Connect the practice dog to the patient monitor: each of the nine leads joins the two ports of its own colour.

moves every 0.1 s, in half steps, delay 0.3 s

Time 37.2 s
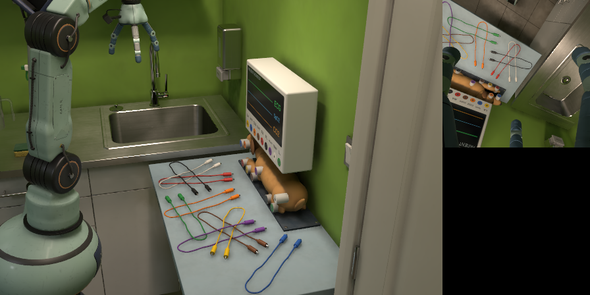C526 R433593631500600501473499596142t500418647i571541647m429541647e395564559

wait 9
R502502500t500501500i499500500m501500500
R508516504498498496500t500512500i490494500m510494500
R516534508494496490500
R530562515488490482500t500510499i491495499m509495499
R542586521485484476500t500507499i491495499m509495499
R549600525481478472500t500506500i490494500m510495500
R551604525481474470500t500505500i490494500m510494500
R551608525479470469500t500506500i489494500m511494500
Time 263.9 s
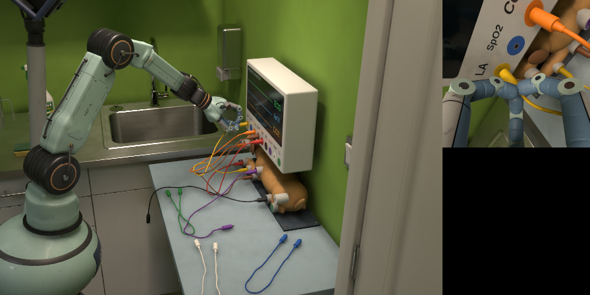C526 R516669663575563519439578484001t500494629i509504633m491505633e423582593

R524506507
R516506504
R508506502
R502506500
R502504500
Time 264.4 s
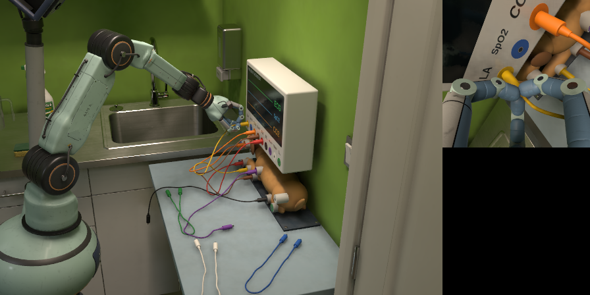C526 R517668663575563519439578484002t500496627i509507631m491507631e424582593

R504504500
hold
hold
R504502500t500503499i487493490m512493491
R502502500t500496501i495498495m504498495
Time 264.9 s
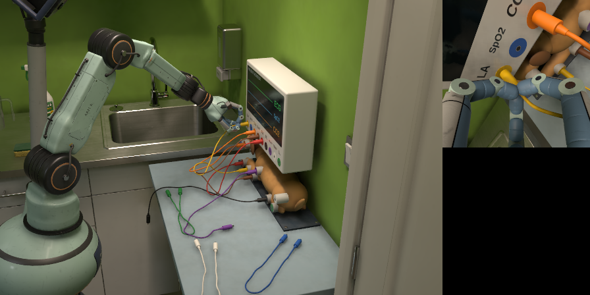C526 R516669663575563519439578484001t500495629i509505633m491505632e423582593

R500502500t500488503i505504499m494503499
R498502500t500486504i509506500m491506500
R492500498t500487503i510507501m490507501
R490496498t500493502i506504501m494504501
R482488496t500499501m498501501
R472478493t500501500
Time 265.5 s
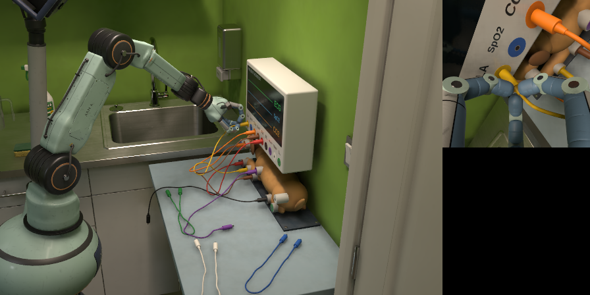C526 R516669663575563519439578484013t500485631i512507632m487507631e423582593

R462468489502504502500
R454466483504510504500
R446482479508520510500
R443502477512532518500
R439524473515542524500
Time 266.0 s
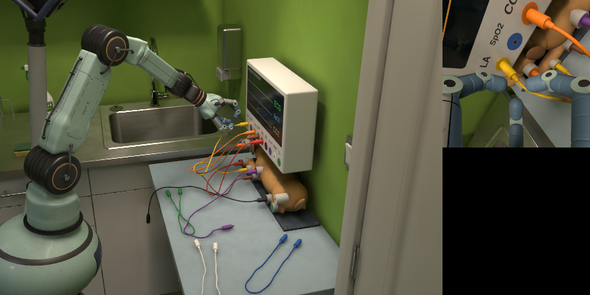C526 R509664661575563519438577486026t500479633i518511632m482510633e419578589

R437540471517548526500
R437548471517550526500
R435552468517552528500
R435552468517552528500
R435552468517552528500
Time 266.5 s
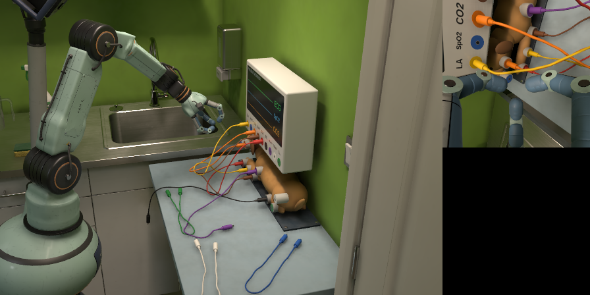C526 R493667654567574505427566516026t500479633i518511632m482510633e413574587

R435554466517552528500
R437552467517550528500
R437552467517550528500
R435552466517552528500
R435552468517550528500
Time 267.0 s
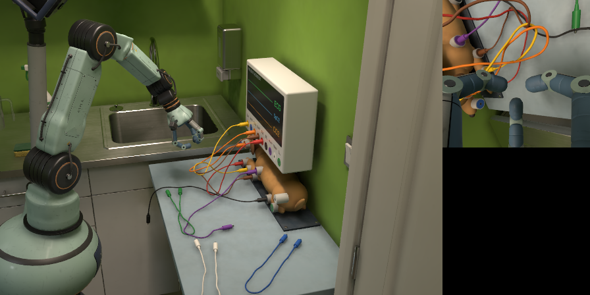C526 R474681644545589491432541561026t500479633i518511633m482510633e412574588

R437552469519550528500
R439550467517548526500
R445544471515544524500
R460532479512532518500
R474520485508520512500
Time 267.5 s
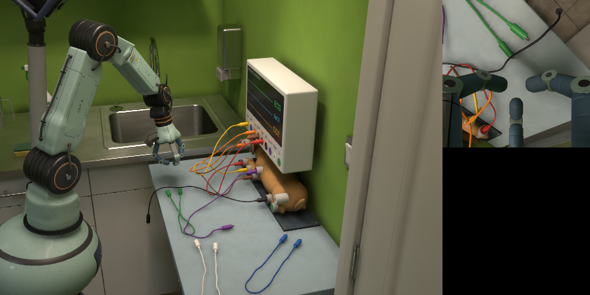C526 R456696635516598493462513592026t500479633i518511633m482510633e413574586

R488510492504510506500
R496502498
hold
hold
R500510502
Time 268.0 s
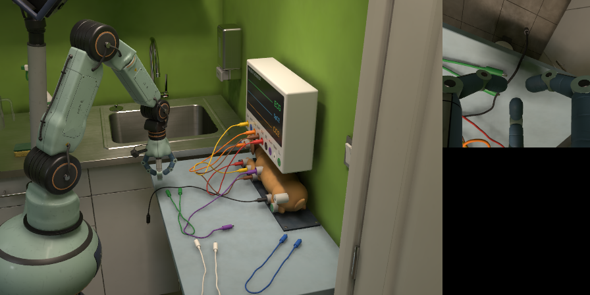C526 R446704630500600500487500599026t500479633i518511633m482510633e415574584

R500522504
R498536506
R496548508
R496552508
R498546508
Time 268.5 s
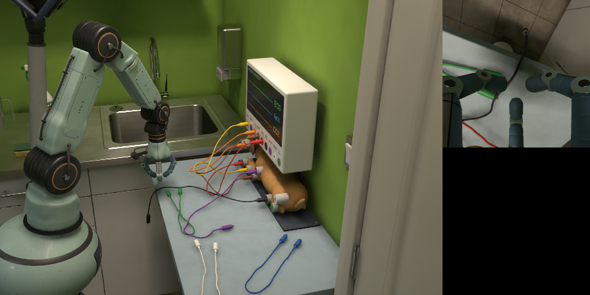C526 R446707631500600500487500599026t500479633i518511633m482510633e416575585

R498534504
R498522500t500505500i496497500m505497500
R500510500
R500504500i496497500m505497500
R500504500t500504500i496498500m504498500
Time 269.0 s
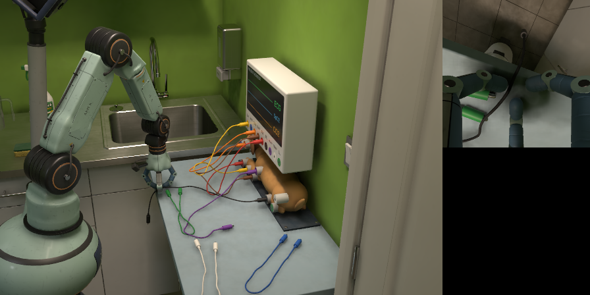C526 R445719632500600500487500599025t500480633i518511633m482510633e421581593

Ri496498500m504498500
Rt500504500i496498500m504498500
Rt500504500i496498500m504498500
Rt500504501i496498501m504498501
Rt500504501i496498501m504498501
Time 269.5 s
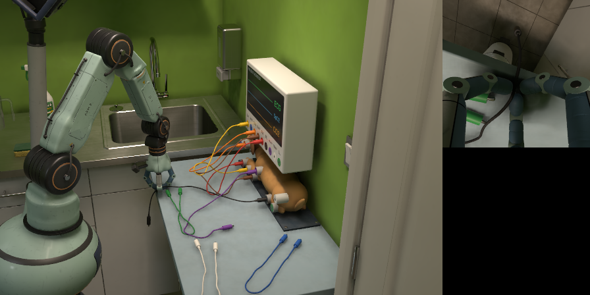C526 R445720632500600500487500599010t500487632i512507632m489506632e422581594

Rt500504500i496498500m504497500
Rt500500499i495497500m505497500
Rt500502498i497498498m503498498
Rt500505497i494497496m506497496
Rt500508495i491496493m508496493
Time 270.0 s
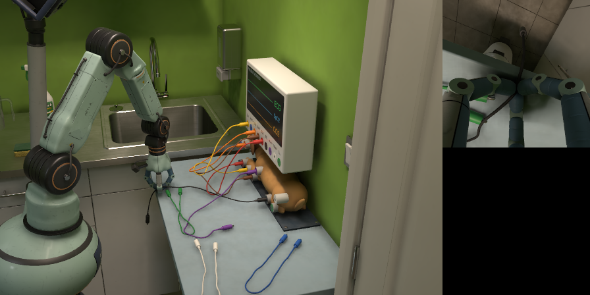C526 R445719632500600500487500599003t500490633i509505633m492505633e422581594

Ri491495493m508495493
hold
Rm507495495
hold
hold
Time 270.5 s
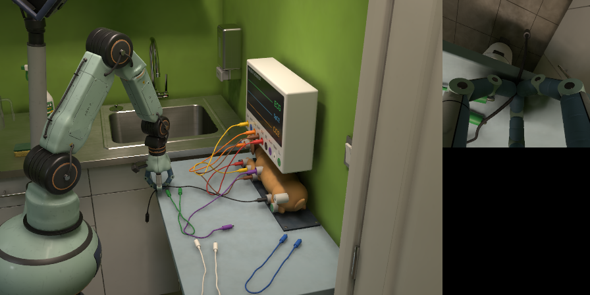C526 R444720632500600500487500599000t500491632i508505632m495504631e422581594

hold
hold
R500496500
R500488500
R498478498
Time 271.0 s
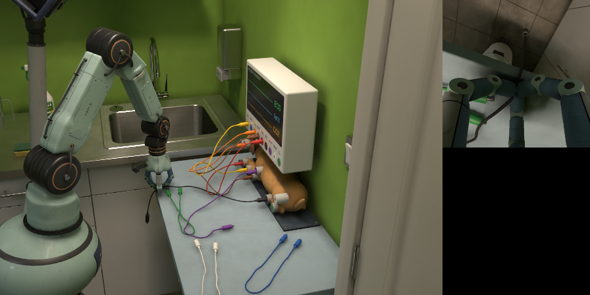C526 R445720632500600500487500599000t500492632i508505632m495504631e422581594

R498470498
R498462500
R498456500
R498450502
R500448502
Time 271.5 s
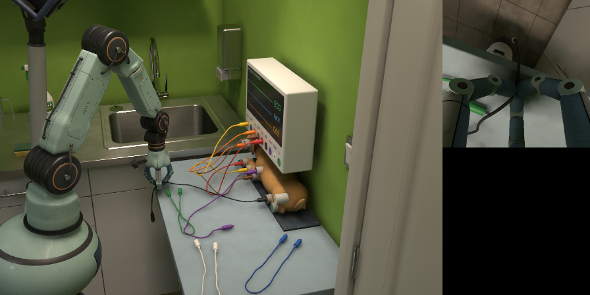C526 R444714632500600500487500599000t500491632i507505632m495504631e420579591

R502448502
R504450504500502502500
R506452508500506502500
R510456510498510500500
R512460514498512500500
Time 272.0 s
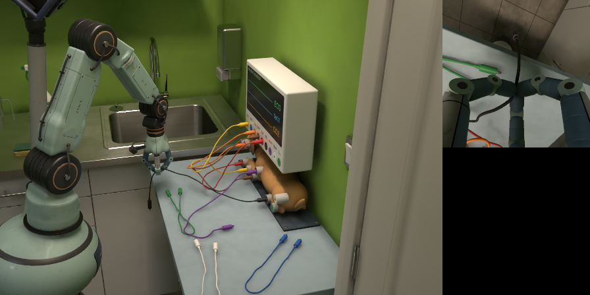C526 R444700633500600500487500599000t500491632i507505632m495504631e413573584

R514460516500514500500
R516464516500516500500
R518466518500520500500
R521474525500526500500
R523484529500532500500
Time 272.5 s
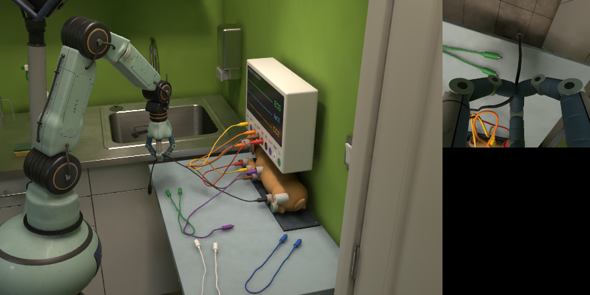C526 R447688636500600500498500600000t500491632i507505632m495504631e410571579

R525494533500540500500
R527498535500544498500
R527500537500544498500
R527500537500544498500
R527500537500544500500
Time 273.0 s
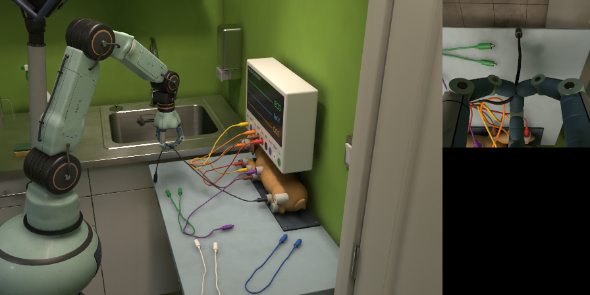C526 R453684644499600500528501596000t500491632i507505632m495504631e412572582

R527500537500544500500
R525502535500544498500
R523504531502542498500
R517510524502536500500
R512518516500528500500
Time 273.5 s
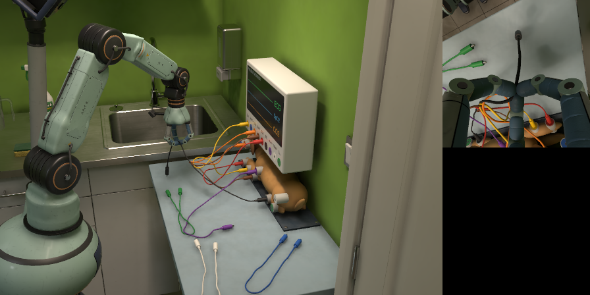C526 R461684654499600499565501576000t500491632i508504632m495504631e418578590

R506526508500522500500
R500530502500516498500
R498530498500514498500
R496528496500514500500
R488526488500512500500
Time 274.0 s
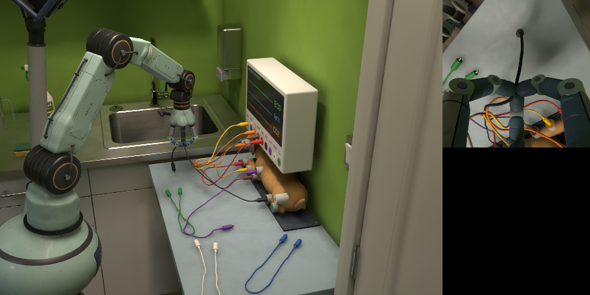C526 R464689658499600499584501554000t500491632i508504632m495504631e421582596

R478524481500510500500
R469520473502508500500
R463518469500508500500
R461516467500508500500
R461520467500506500500
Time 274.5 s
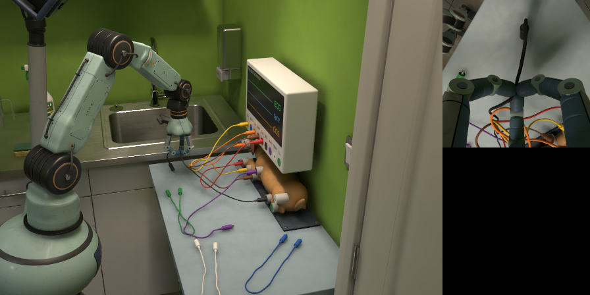C526 R461696655500600500590501544000t500491632i508504632m495504631e422583596

R465524469500504500500
R467530473
R471534475500502500500
R473538477
R476540479
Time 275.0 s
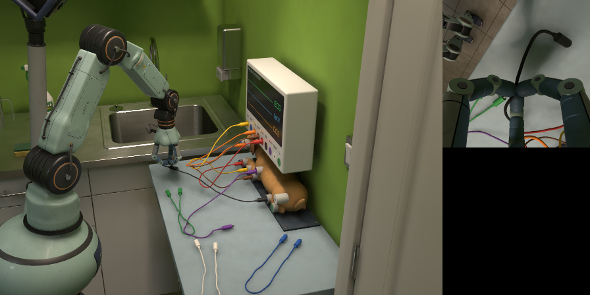C526 R451702646500600500592500539000t500491632i508504632m495504631e418579592

R482540486
R486540490
R490538494
R494528496
R496518496
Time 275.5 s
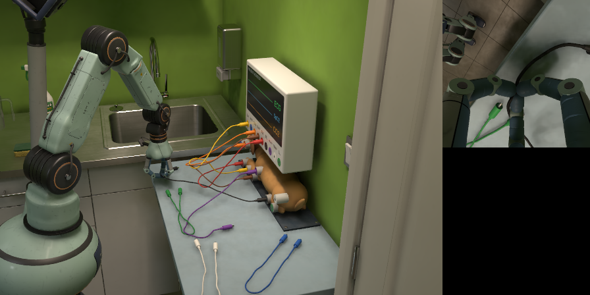C526 R444713641500600500592500538000t500492632i507504632m495504631e418580594

R498508498
hold
hold
Ri492495495
Rt500500499i498499497m500499498
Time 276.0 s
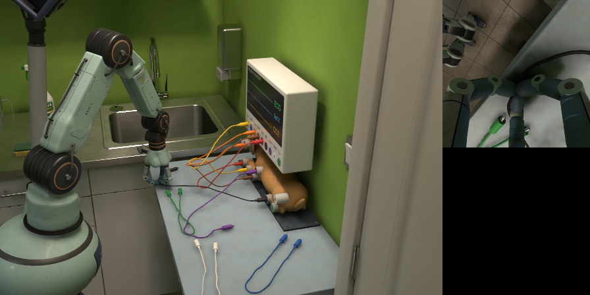C526 R443718640500600500592500538000t500492632i507504632m495504631e421582597

Rt500489501i509505500m489505501
Rt500482501i516509501m482509501
Rt500482501i517509501m481509501
Rt500490500i511506501m488506501
Ri504502500m495503500
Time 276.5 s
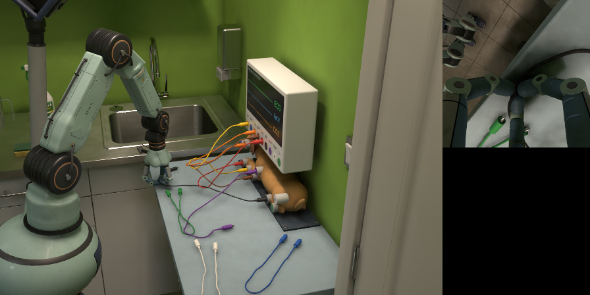C526 R443718640500600500592500538010t500485632i511507631m490506631e421582597

hold
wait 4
R500502500
hold
hold
hold
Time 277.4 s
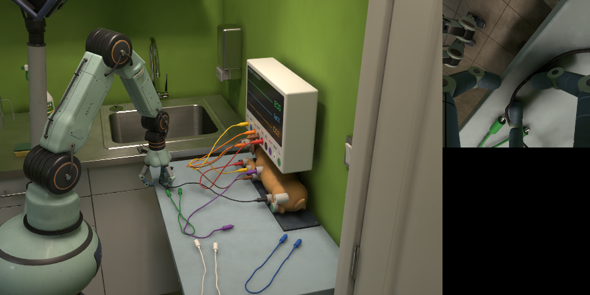C526 R443718640500600500592500538040t500472632i524514633m476514632e420582597

hold
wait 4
R500494500
R502488502
R504480504
R504472504500498500500
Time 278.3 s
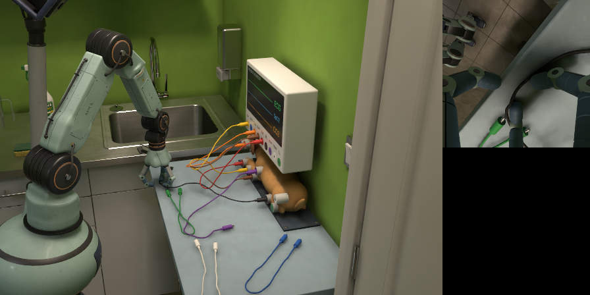C526 R443718640500600500592500538040t500472632i524514633m476514632e421583597

R504468508500492502500
R504466516500484502500
R505462524500472500500
R505460530498462500500
R505460532498460500500
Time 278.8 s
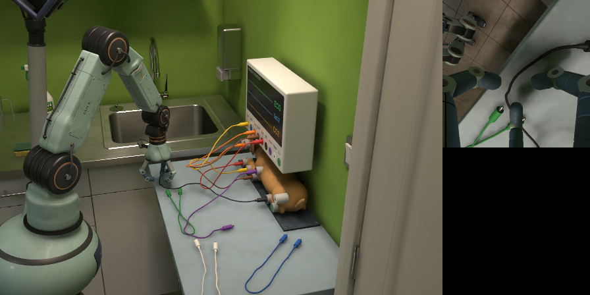C526 R444712641500600500591500541040t500472632i524514633m476514632e419580594

R503464532500464500500
R503472524502472500500
R502482514500482500500
R502490506500490500500
hold
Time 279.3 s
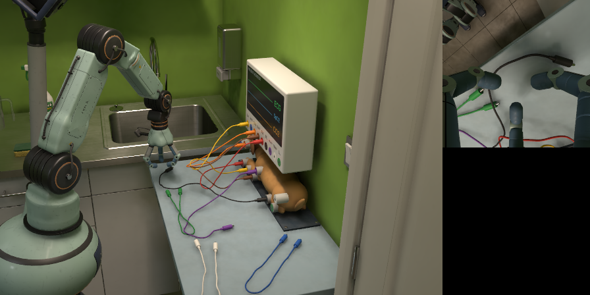C526 R445702649500600499574501568040t500472632i524514633m476514632e416578593

hold
hold
R498504502506508500500t500506500i496498500m504498500
R494506504514516500500
R490508506524528503500i496498500
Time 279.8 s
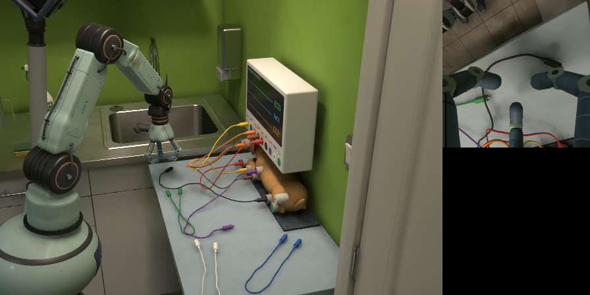C526 R445699651500600500567500574040t500472632i524514633m476514632e415578593

R488512508532538501500t500503500i496498500m504498500
R488514508536546499500t500498500i499500500m501500500
R486514510538550497500t500505497i491495495m509495495
R486514510538552495500t500502500i499499500m502499500
R486516512536550493500t500508496i490494494m510494494
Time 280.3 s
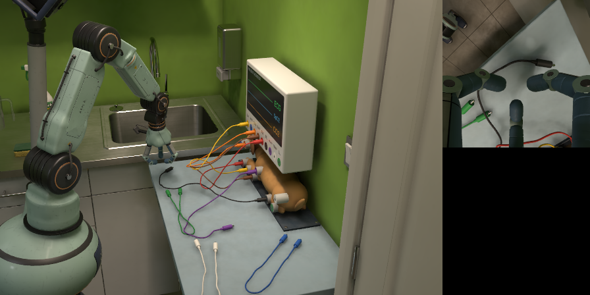C526 R443701653502598520583488554029t500478633i519511633m480512632e414576589

R484516514534550491500t500498501i502501502m498501502
R484514514532544493500t500498502i503502503m497501503
R488510510524532493500i505503504m495503504
R492506504516520494500
R496502502508510496500
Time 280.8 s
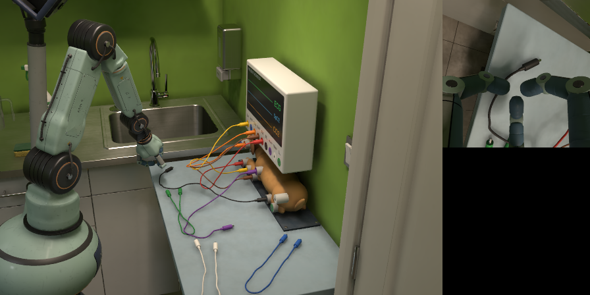C526 R440705657523586545596473503017t500481631i513508630m486508630e411574588

hold
Ri501500500
R500502500500500500500
hold
R502500502
R508502506500502500500
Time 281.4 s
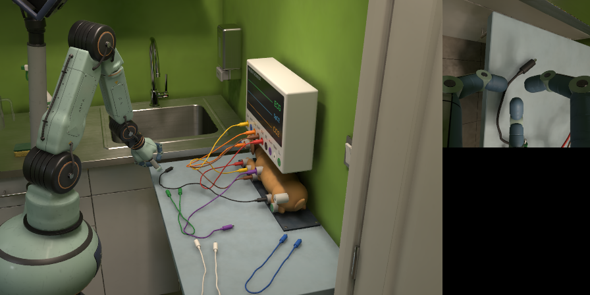C526 R439706658532580550594470487024t500479633i517510633m483510633e410576592

R516504514500504500500
R527510525500506500500
R535516531502508500500
R533528527502506500500
R524534521500504500500
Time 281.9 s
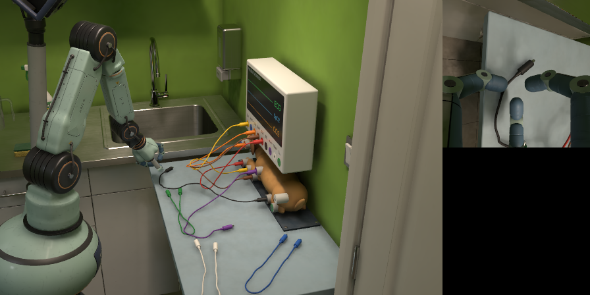C526 R441707660533580550594470486025t500479633i518510633m483510633e411577594

R512536512
R504534506t500505500i495498500m504497500
R500526500
R500516498t500505500i495497500m504497500
Rt500504500i495497499m504497500
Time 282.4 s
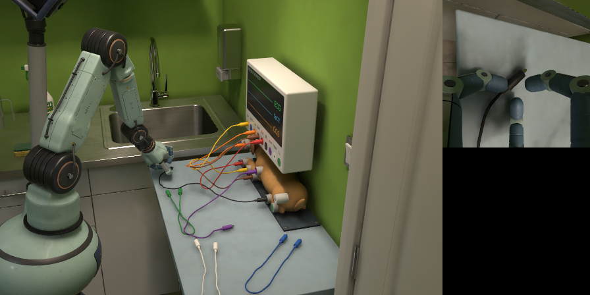C526 R448715666535580548594470481025t500479633i518510633m483510633e417584602

Rt500504500i495497499m504497500
R500510500t500499500i500500499m504497500
Rt500500499i498499499m501499499
Rt500502498i495497497m503497497
R500510498m503497496
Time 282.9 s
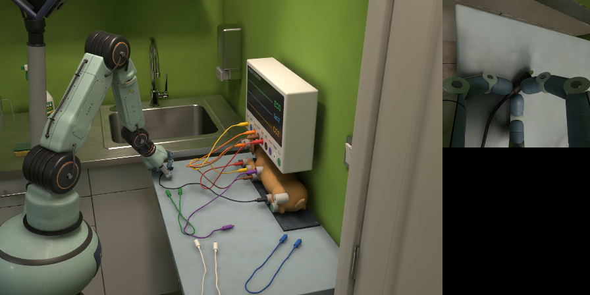C526 R448717666535580549594471481012t500486633i513508633m489507633e418586604

R500508498m503497497
R500504498
R500494498m502498499
R500482500
R500468500t500502499i500499501m501499500
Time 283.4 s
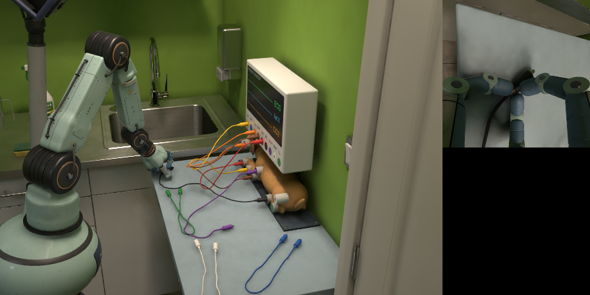C526 R447718666535580549594470481009t500487631i511507631m491506631e418586605

R500462500t500501500i500500501m499499501
R500468500m500499500
R500478500t500501500i499500500
R500490500
Rt500502500
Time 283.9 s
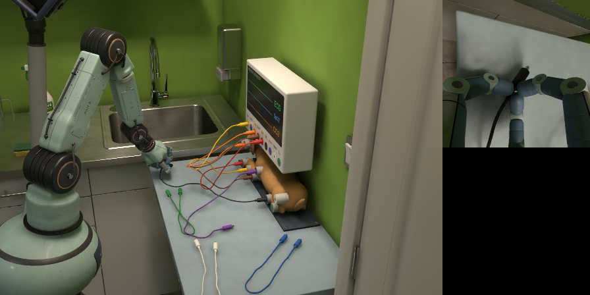C526 R448712666535580549594470481006t500488631i509505631m491506631e415582600

hold
Rm502499499
Ri499499500
Rm502498499
hold
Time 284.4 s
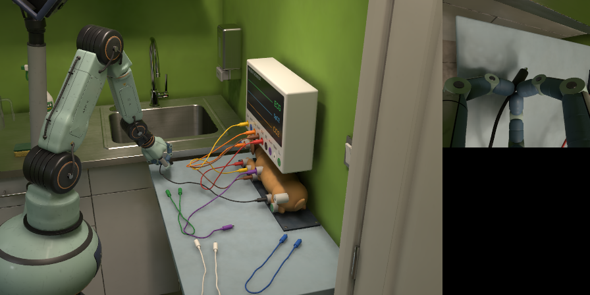C526 R448709666535580549594470481005t500489632i508505631m491505632e414580598

R500492500t500503498i497499498m504497497
R502478500500502500500t500504498i496498498m506496497
R502458500
R500440498t500504498
R500430498t500506497i496498498m507495495
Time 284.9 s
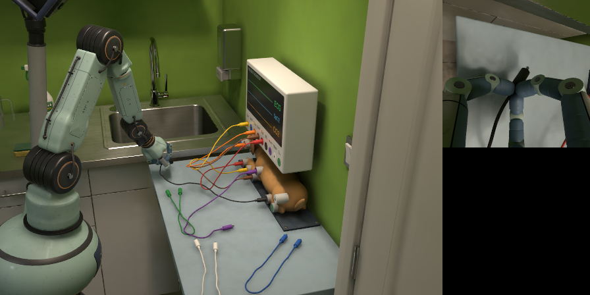C526 R448708666535580548594470481003t500489632i507504631m491505632e414580597

R502430498t500507496i494497496m509494493
R510440492500502498500m510494493
R529452479500508496500t500507495
R551460459498514494500
R573464438498522490500i494496495
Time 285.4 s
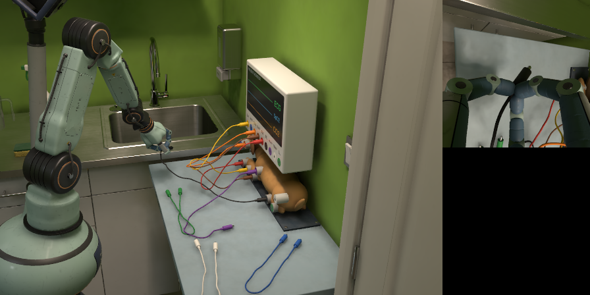C526 R448692665536580548593470480001t500490633i505503630m492506633e408572585

R586466426498526490500
R590468422496526488500t500509494i492496494m511493491
R592470420496528488500i491495494m512492490
R594468418496530488500t500510493i490495493m514491489
R594468420496530488500i490494492
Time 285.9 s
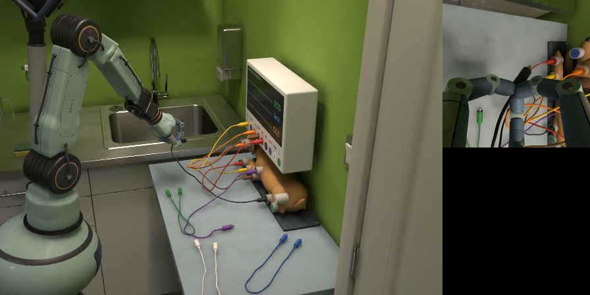C526 R464680652548578542587464467001t500490633i505503630m492506633e405568574

R594468422494530488500t500511492m514491488
R596468420494530488500
R596470420494528488500
R594474426494526490500
R587484440494524492500
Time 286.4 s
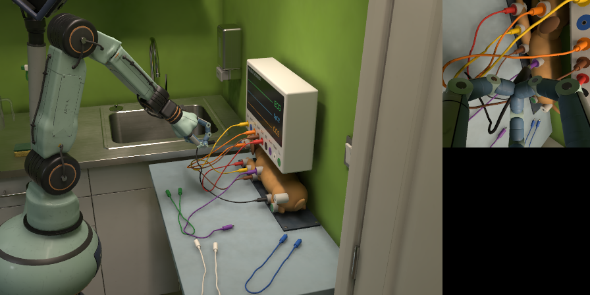C526 R490672630564573524572455447001t500490633i505502630m492505633e405567568

R579498460496518494500
R566510486496510496500
R552514501498504498500
R534512505
R520508504t500508494i493496495m511493491
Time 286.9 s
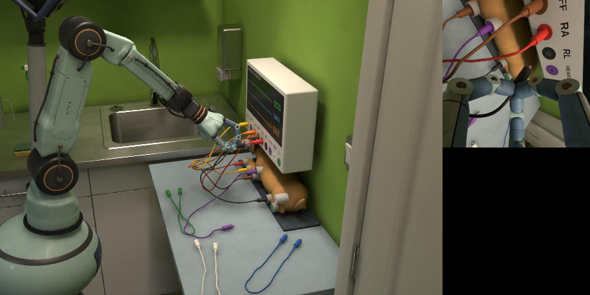C526 R514666612573568507555448435001t500490633i505502630m492506633e412569569

Rt500508495
hold
hold
R500500500
hold
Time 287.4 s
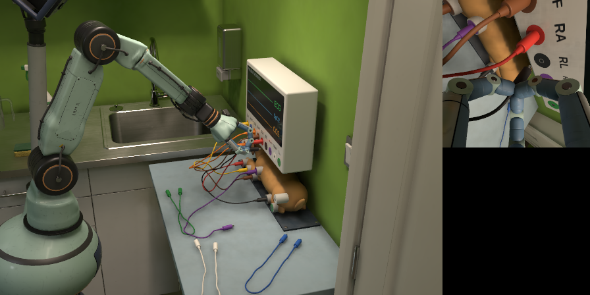C526 R523669613573568505554447434001t500490633i505502630m492506633e419572573

hold
hold
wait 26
R502500500500502498500
R504498498500504496500
R506498498500504492500
